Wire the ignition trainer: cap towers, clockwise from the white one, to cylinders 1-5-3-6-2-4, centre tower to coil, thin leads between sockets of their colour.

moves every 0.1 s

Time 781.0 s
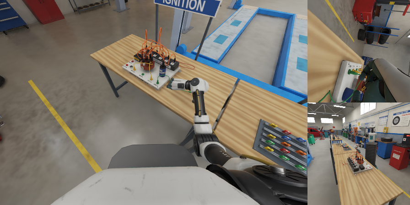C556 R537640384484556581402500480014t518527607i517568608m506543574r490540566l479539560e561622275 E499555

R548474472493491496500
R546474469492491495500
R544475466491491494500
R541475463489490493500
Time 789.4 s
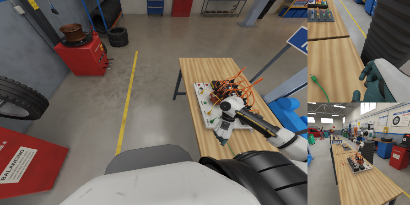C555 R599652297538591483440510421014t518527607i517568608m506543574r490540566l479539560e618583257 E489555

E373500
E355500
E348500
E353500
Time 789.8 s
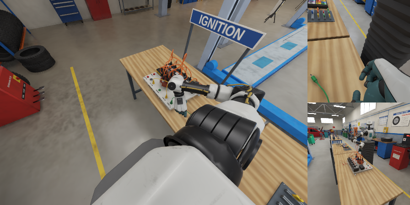C555 R545652342541591508496510401014t518527607i517568608m506543574r490540566l479539560e583583320 E454555

E369500
E396500
E430500
hold
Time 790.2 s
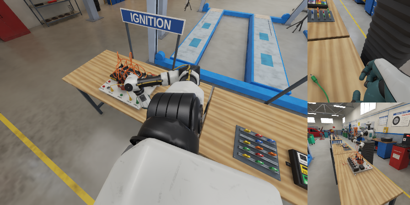C555 R495652351534591524538510408014t518527607i517568608m506543574r490540566l479539560e539583347 E429555

hold
hold
hold
hold
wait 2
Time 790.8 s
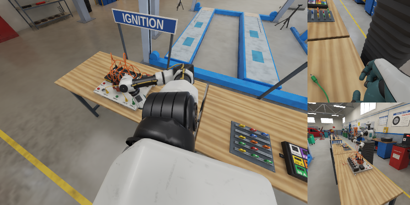C555 R491652351533591525541510409014t518527607i517568608m506543574r490540566l479539560e535583348 E427555

R505506503500503500500
R512514507499507500500
R519520512499510500500
R525522517499511499500
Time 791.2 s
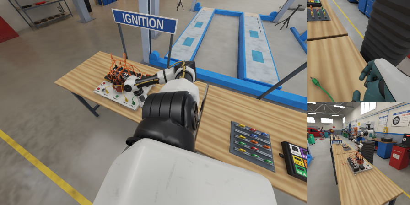C555 R497659354536591520531509405014t518527607i517568608m506543574r490540566l479539560e537580349 E427555

R532523520498512498500
R537522523497513497500
R539519522497512496500
R537516518498510496500
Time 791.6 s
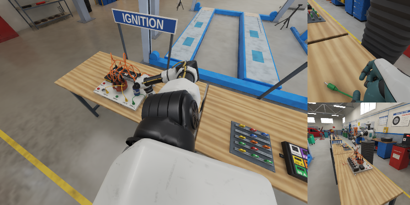C555 R513669364543590509514504401014t518527607i517568608m506543574r490540566l479539560e539579348 E427555

R532513513498508497500
R525511508498506497500
R518509504498503498500
R511508500499502499500
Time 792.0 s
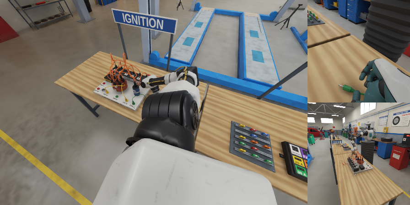C555 R523674367546589503506500400014t518527607i517568608m506543574r490540566l479539560e540585345 E427555

R506504499
R501501499500500499500
hold
R499498499
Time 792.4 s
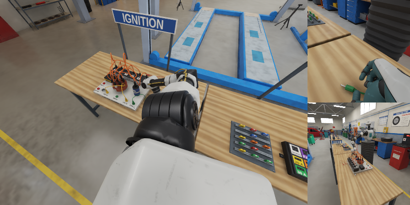C555 R524675367547588502505500400014t518527607i517568608m506543574r490540566l479539560e540587344 E427555

R500498499
R502504499
R505511499
R507514499
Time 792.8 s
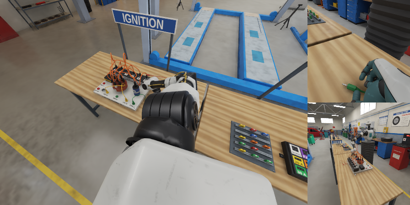C555 R526679367547588502505500400014t518527607i517568608m506543574r490540566l479539560e539590342 E427555

R506514500
R505512499
R504509499
R502505499
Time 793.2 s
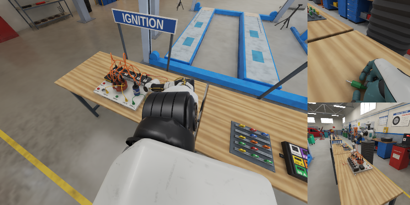C555 R528684368547588502505500400014t518527607i517568608m506543574r490540566l479539560e538597338 E427555

R502504499
hold
hold
Rt500504500i501495500
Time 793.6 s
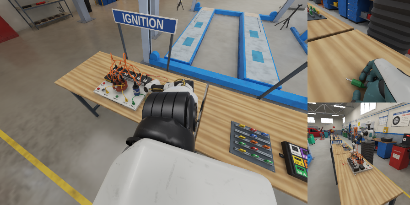C555 R529685368547588503506500400014t518527606i517568607m506543574r490540566l479539560e537598338 E427555

hold
R499499498t500504500
Ri500495500
Rt499502500
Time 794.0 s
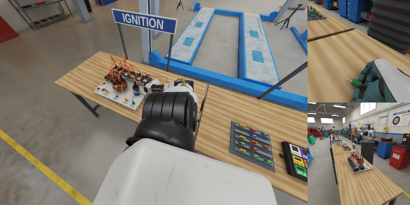C555 R529685368547588503506500400007t518531606i518562607m506543574r490540566l479539560e537598338 E427555

Rt499502500i500496500
Rt499503500i500495500
Rt500503500
Rt500501500i500500501
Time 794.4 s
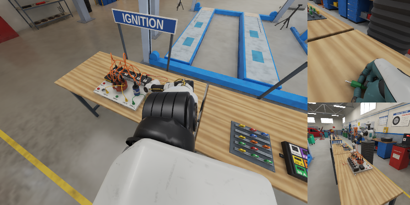C555 R529685368547588503506500400003t518533607i518558608m506543574r490540566l479539560e537598338 E427555

Rt500504498i501496498m500500499r500500499l500500499
Rt501509495i502491495m500500497r500500497l500500497
Rt501513494i502488493
Rt501510496i502490495m500500497r500500497l501500497
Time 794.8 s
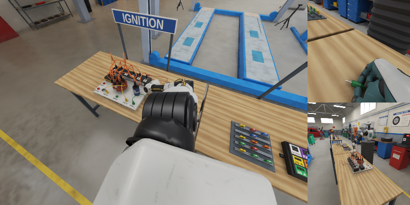C555 R529685367547588503506500400001t518535606i519557607m506543572r490540563l479539557e537598338 E427555

Rt501509496i502491496m500500497r500500497l501501497
Rt501510495i502490495m500500497
Rt501509496i501491496m500500497r500500497l500501498
Rt500508497m500500497r500501497l500500498
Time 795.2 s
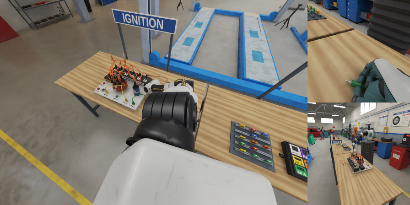C555 R529685368547588503506500400001t518535606i519557607m507543569r490540560l479540554e537598338 E427555

Rt500509496m500500497l500500498
Rt501510495i502489495m500500497r500501497l500501498
Rt501512494i502488493m500500497
Rt501511495i501489494r500501498l500501499
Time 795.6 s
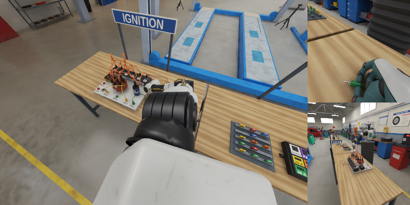C555 R528685368547588503506500400001t518535606i522557608m507544564r490541557l478541552e537598338 E427555

Rt501512494i499488493m500501498l500501499
Rt501513494r499501499
Rm500501499r499501499
Ri499487492
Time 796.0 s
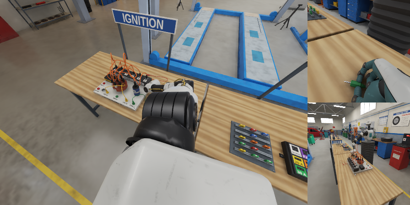C555 R528685368547588503506500400001t518535606i522557608m506545563r490543556l478542551e537598338 E427555

R500497499t501513493
R499492499501499499500t501514492i499486491
R497486499502497498500t501512494i499488493
R493481496506493495500t501508496i498491495
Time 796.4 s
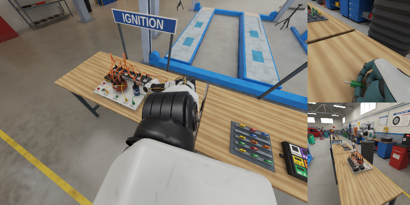C555 R528682367549587506509502400001t517535606i520557608m506545563r490543556l478542551e539595339 E427555

R489478492510488492500t501506497i499493497
R482477489516484492500
R475477486521482494500t501507497
R468477484526484499500i501493496
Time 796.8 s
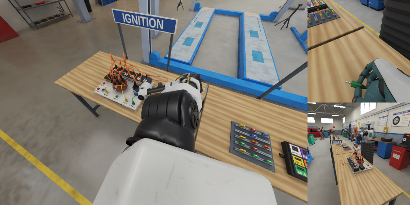C555 R520672364551576540533526409002t517534606i518557609m506545563r490543556l478542551e544590339 E427555

R464478484529487505500t501508496i501492495
R464479485529492512500t501507497i501493496
R464479485528495517500t501509496i502491495
R465479487526499521500t501510496i502490495
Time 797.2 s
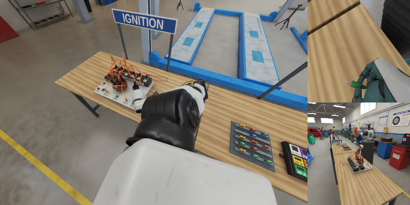C555 R504663359532560573532566432002t517534606i519557608m506545563r490543556l478542551e550595333 E427555

R466479489524502523500t501511495i502489494
R468479493522504525500t502513494i502488493
R469479495520506526500t502514493i503487492
R470479497519508527500t503515492i503486491
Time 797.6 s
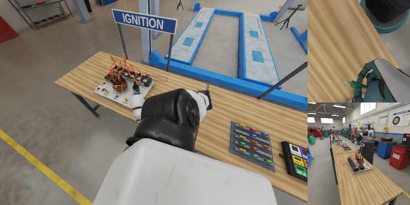C555 R490654357519544588497589455001t517535606i519557608m506545563r490543556l478542551e555601323 E427555

R470479499518510527500
R469479501516511527500i503486492
R468480502514512528500
R466483503512512528500
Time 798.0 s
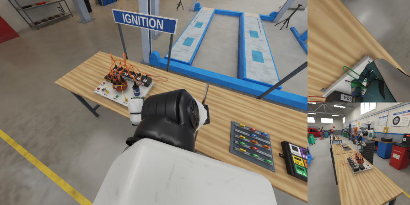C555 R478645358520533592454586479001t518535606i518557608m506545563r490543556l478542551e553611310 E427555

R464486505510513528500
R461489506508515529500
R458491508506515529500
R454494510504515529500
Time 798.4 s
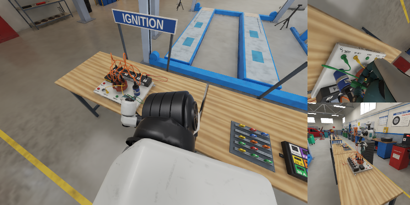C555 R461641361527533590420560502001t518535606i518557608m506545563r490543556l478542551e542623299 E427555

R451496512503516528500
R451499515502516526500
R451503517502515525500
R453506521502515523500
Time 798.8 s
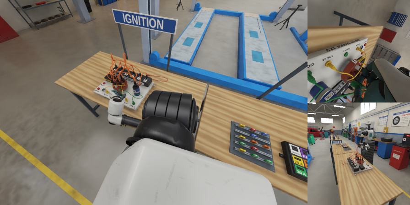C555 R441642368533542584406525524001t518535606i518557608m506545563r490543556l478542551e521630295 E427555

R456509524503516520500
R459513529504516517500
R464517531505515515500
R472521532506513513500
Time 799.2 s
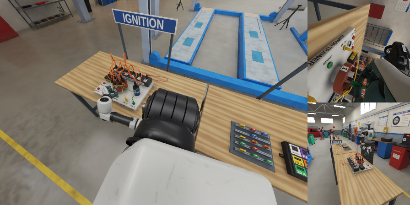C555 R425649380541547578412500547001t518535606i518557608m506545563r490543556l478542551e500630298 E427555

R480525530506510510500
R490525524504507506500
R497523516503504503500
R502518510
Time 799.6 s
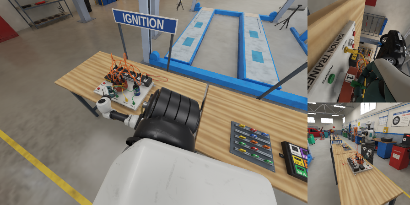C555 R421659389545546576417491555001t518535606i518557608m506545563r490543556l478542551e489626303 E427555

R503514505t501511494i502490494
R502507502500500501500t500507497i501493497
hold
R501498499
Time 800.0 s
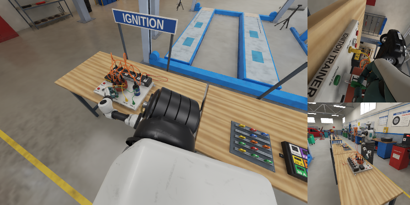C555 R421663391545546577417490555002t517534606i518557609m506545563r490543556l478542551e488626304 E427555

hold
hold
hold
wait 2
R500504499
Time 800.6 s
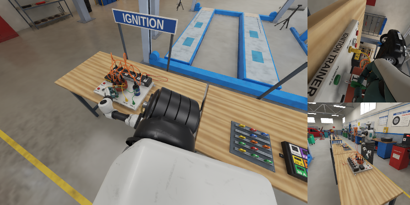C555 R421663391545546577417490555002t517534607i518557609m506545563r490543556l478542551e488626304 E427555

R499509498
R499508498
R500504498
R500502499
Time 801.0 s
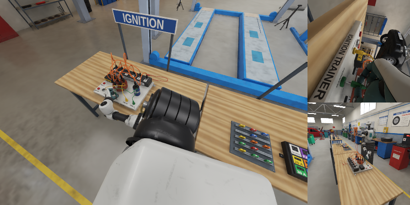C555 R421667390545546577417490555002t517534606i518557609m506545563r490543556l478542551e487626304 E427555

R500502499
R501502499t501508496i502492495
R501503499t502509495i502491494
Rt502510495i502489494
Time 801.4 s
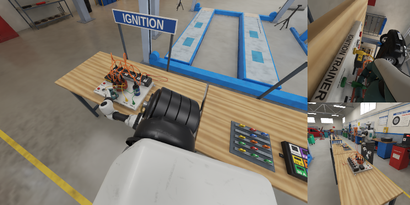C555 R420667391545546577417489555001t516535606i519557608m506545563r490543556l478542551e487625304 E427555

Rt502512494i502488493
Rt503513494i503487493
Rt503514493i503486491
hold
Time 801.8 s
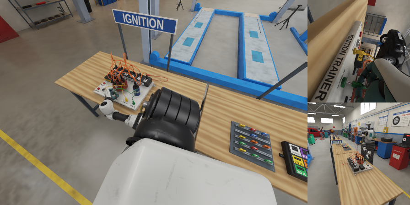C555 R420667391545546577417490555001t516535606i518557608m506545563r490543556l478542551e487625304 E427555

R501499499
R501496499i503486492
R502495500
R502495502t502513494i502488494
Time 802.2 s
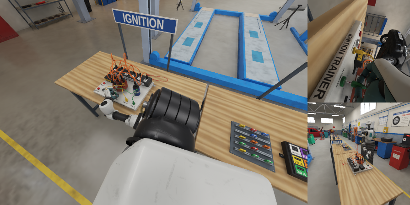C555 R421666391545546576417490555001t517535606i518557608m506545563r490543556l478542551e488626304 E427555

R501498501t502508496i502492496
R501500499t501507497i501493497
R500502498
R500502499t501507497i500493496
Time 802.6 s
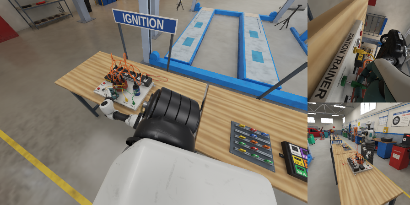C555 R421667391545546577417490555002t517534606i518557609m506545563r490543556l478542551e488626304 E427555

R500501499
R500501499
hold
Rt502508496
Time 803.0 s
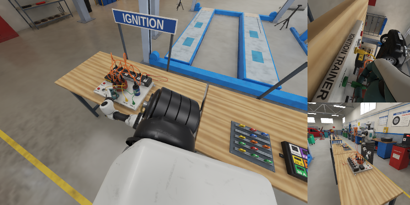C555 R421668391545546577417490555002t517534606i518557609m506545563r490543556l478542551e487625304 E427555

Rt502509496i502491495
Rt502511495i502490494
Rt503515492i503486491m500500501
R500501498t504524484i505478483r500500501l501499501
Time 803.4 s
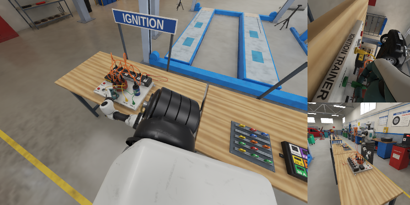C555 R421668391545546577417490555001t516535606i518557608m506545563r490543556l478542551e487625304 E427555

R500502497t507533474i508471473
R500504497t507533473i508471473
R500506497r500501499
R500507497i508469472m500500499l500501499
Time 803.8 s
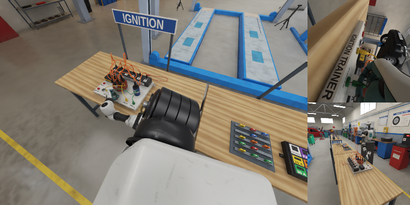C555 R421669391545546577417490555000t516537606i518558608m506545564r490543557l479541552e486625304 E427555

R500506497t508530474
R501507497
R501508497
R501508497
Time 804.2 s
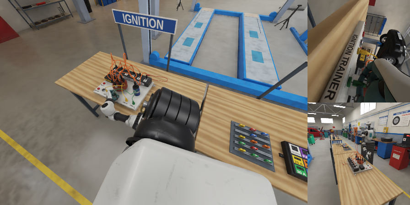C555 R421670391545546577417489555000t515539605i518560608m507545563r490543556l478542551e486625305 E427555

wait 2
R502509497
R503510497
R503511496
R503510496
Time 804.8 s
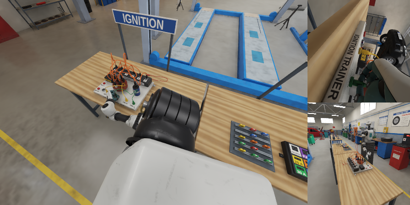C555 R422671390544546577417489555000t515540605i518561608m507545563r490543556l478542551e486625304 E427555

R503512495
R503513495
R503513495
Rt509526477i509465472
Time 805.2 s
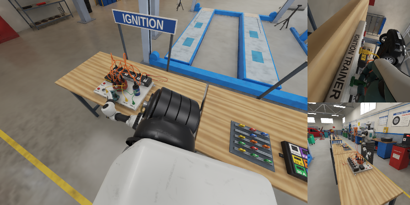C555 R422672391544546577417488555000t513541604i518562608m507545563r490543556l478542551e486625305 E427555

hold
hold
R501504497t510525478i508466474
R500498499t508518486i506472481m500500503r500499502l500499501
R500497499t506501497i502489494m500499506r500499504l501498505
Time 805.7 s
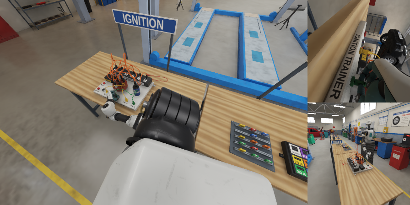C555 R422672390544547577417489555000t513541604i518562608m507545563r490543556l478542551e487626304 E427555

Rt504488502i500503500m500499511r500496507l501497506
Rt503486503i499507500r500498508l501498507
Rt502486503i499508500m500500502
Rt500493501i499505500m500500502l500500502
